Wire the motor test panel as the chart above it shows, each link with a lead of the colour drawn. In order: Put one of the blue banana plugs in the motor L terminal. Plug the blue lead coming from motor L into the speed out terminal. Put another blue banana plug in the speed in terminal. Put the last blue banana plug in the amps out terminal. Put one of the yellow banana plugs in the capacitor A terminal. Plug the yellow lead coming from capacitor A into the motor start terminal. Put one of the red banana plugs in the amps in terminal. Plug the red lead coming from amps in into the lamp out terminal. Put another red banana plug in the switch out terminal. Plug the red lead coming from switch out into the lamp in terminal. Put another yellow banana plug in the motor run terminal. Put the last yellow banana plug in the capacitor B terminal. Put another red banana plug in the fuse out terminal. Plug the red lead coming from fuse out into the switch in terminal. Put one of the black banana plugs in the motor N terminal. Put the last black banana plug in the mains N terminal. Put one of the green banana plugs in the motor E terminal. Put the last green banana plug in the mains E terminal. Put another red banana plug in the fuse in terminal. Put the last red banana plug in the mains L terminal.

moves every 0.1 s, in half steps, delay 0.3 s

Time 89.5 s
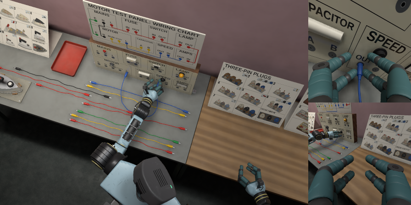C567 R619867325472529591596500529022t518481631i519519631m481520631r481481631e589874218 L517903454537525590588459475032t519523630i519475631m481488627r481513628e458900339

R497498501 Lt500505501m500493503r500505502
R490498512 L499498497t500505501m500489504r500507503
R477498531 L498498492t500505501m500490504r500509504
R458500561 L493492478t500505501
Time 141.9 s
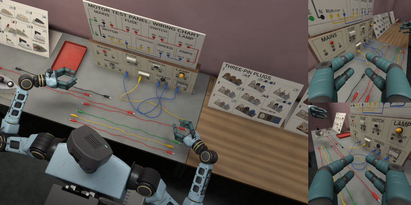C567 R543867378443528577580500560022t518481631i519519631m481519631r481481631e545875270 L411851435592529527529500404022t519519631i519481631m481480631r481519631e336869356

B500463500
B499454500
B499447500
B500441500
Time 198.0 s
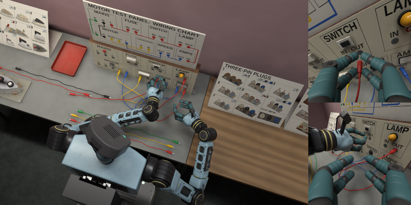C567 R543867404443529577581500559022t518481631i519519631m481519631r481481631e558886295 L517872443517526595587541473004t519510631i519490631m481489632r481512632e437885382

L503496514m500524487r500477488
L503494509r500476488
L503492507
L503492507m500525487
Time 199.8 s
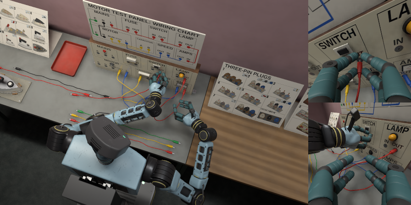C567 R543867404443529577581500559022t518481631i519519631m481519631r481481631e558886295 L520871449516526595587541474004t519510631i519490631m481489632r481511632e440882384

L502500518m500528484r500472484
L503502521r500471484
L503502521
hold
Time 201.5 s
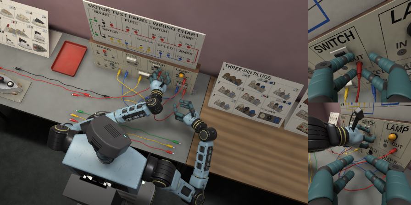C567 R543867404443529577581501559022t518481631i519519631m481519631r481481631e558886295 L521871452516527595587541474028t519526631i519482630m481487627r481512626e441881384

Lm500494502r500508503
Li500493501m500489505r500511505
L496500499m500490505r500510505
L494498494m500492503r500508503
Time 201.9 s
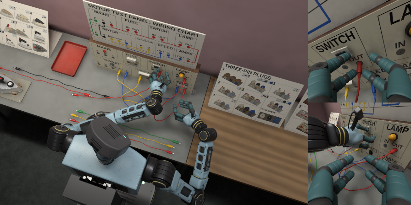C567 R543867404443529577581500559022t518481631i519519631m481519631r481481631e558886295 L521870451516527595587541474035t519526631i519475630m481486626r481514626e441881384

L492492480i500492502
L485482464499502497500e491508496
L475464443498516492500i500500501e466522497
L463450433494532487500i500505499e440534501
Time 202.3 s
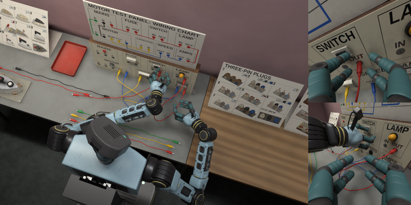C567 R543867404443529577581501559022t518481631i519519631m481519631r481481631e558886295 L521870450516527595587541474037t519526631i519473631m481476631r481524631e441881384

L447442439490546482500i500506499
L436440451489554481500
L427440469489556481500
L422440480489554481500
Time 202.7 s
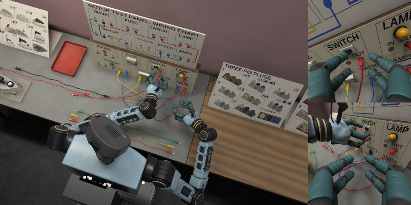C567 R543867404443529577581501559022t518481631i519519631m481519631r481481631e558886295 L517864441528528592586536463039t519526631i519471632m481475631r481526631e436884384

L415444492486552481500e394502523
L408448502485552483500
L400454511483552486500
L391458517484550487500t500495500i500505500m500504500r500496500
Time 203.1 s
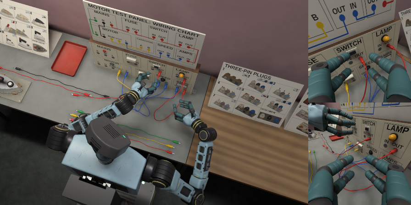C567 R543867404443529577581500559022t518481631i519519631m481519631r481481631e558886295 L507856436556529578574525438036t519526631i519474631m481474631r481526631e419890385

L380466526485548490500
L371476532485544490500t500495500i500505500r500495500
L358490541486538493500t500497500i500504500m500504500r500496500e401476483
L352502546487532494500t500493498i500510497m500510498r500490498e419484473
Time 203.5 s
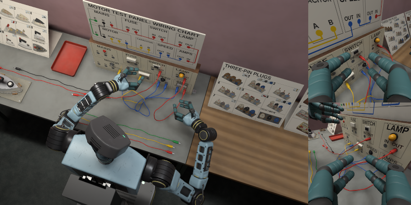C567 R543867404443529577581500559022t518481631i519519631m481519631r481481631e558886295 L489848437581530551551510414032t519524631i519475631m481476631r481525631e400888388

L358518545493520496500t500499500i500502500m500502500r500498500
L374528542
L405528531m500497501
L436524520
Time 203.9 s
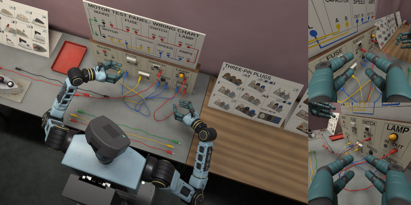C567 R543867404443529577581500559022t518481631i519519631m481519631r481481631e558886295 L466847443591530530531501405019t519518630i519482630m481482630r481518630e382884386

L467514510
Li500499500
hold
L498500499
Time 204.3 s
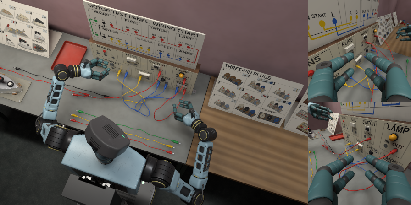C567 R543867404443529577581500559022t518481631i519519631m481519631r481481631e558886295 L450851448592529527528500404022t519519631i519481631m481481631r481519631e375884380

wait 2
B499506500
B497517500
B494530500
B492541500
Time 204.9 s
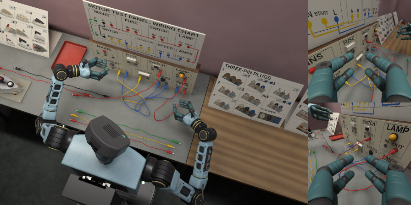C567 R543867404443529577581500559022t518481631i519519631m481519631r481481631e558886295 L449852449592529527529500404023t519519631i519480631m481481631r481519631e375884380

B491550500
B490557499
B489562499
B488565500
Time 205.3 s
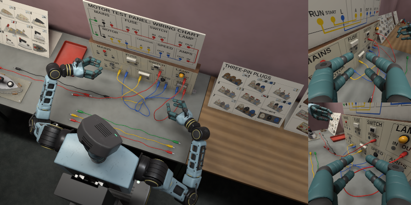C567 R532867405443529577581501559022t518481631i519519631m481519631r481481631e547886297 L438852450592529528529500404023t519519631i519480631m481481631r481519631e364884381

B488564500
B488561500
B489556500
B491549500
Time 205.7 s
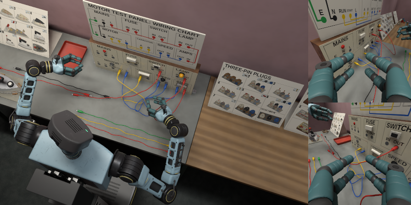C567 R510867409443529577581500559022t518481631i519519631m481519631r481481631e521886301 L416852454592529527528500404023t519519631i519480631m481481631r481519631e338884385

R504500498 B493540500
B495528500
B497516500
hold
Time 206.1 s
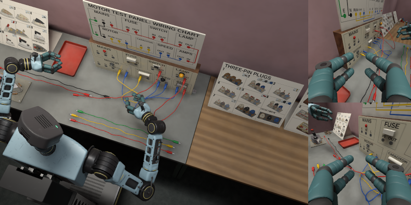C567 R481867413444529577581500559022t518481631i519519631m481519631r481481631e497886304 L387852458592529527528500404023t519519631i519480631m481481631r481519631e314884389

hold
hold
hold
hold
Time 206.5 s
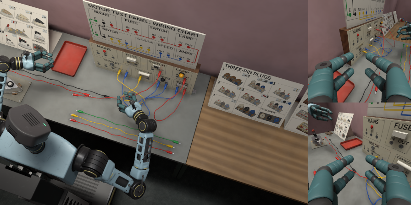C567 R473867414444529577581500559022t518481631i519519631m481519631r481481631e489886305 L379852459592529527528500404023t519519631i519480631m481481631r481519631e306884390

R481502504
R463510512
R431520524
R400530535500498500500
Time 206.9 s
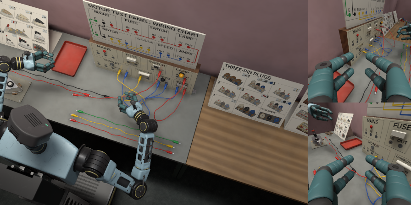C567 R474867414443529577581500559022t518481631i519519631m481519631r481481631e489886305 L380852459592529527528500404023t519519631i519480631m481481631r481519631e306884390

R378536544498490499500
R370538548497480498500
R369540550496470495500
R372542550496462495500e483518599
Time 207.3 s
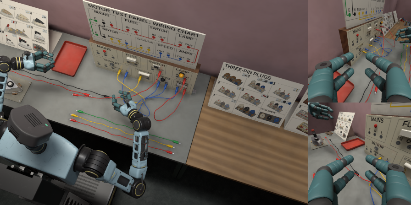C567 R466869417443529577581501559022t518481631i519519631m481519631r481481631e488887307 L380852459592529527529500404023t519519631i519480631m481481631r481519631e306884390

R375544547496454492500e477514607
R379546545496450492500
R384550541494448491500
R390554540494446491500
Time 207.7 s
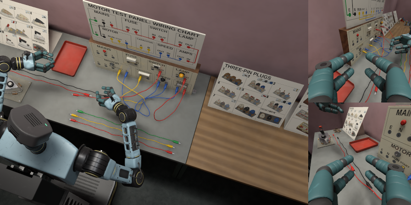C567 R441877427433532567571500570022t518481631i519519631m481519631r481481631e486890320 L380852459592529527529500404023t519519631i519480631m481481631r481519631e306884390

R395560539497444491500
R402566536497446491500
R415576530498456492500
R431580521500468493500
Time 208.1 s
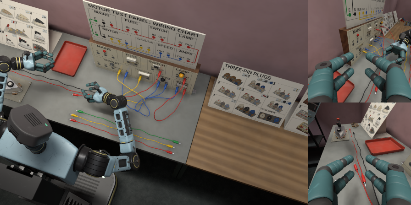C567 R420886434418537543547500588022t518481631i519519631m481519631r481481631e480891339 L380852459592529527529500404023t519519631i519480631m481481631r481519631e306884390

R453570512501482496500
R475552505
R490528501
R498512499
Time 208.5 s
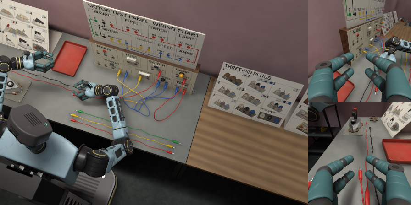C567 R405899439411541518520500598022t518481631i519519631m481519631r481481631e471888355 L380852459592529527529500404023t519519631i519480631m481481631r481519631e306884390

hold
hold
hold
hold
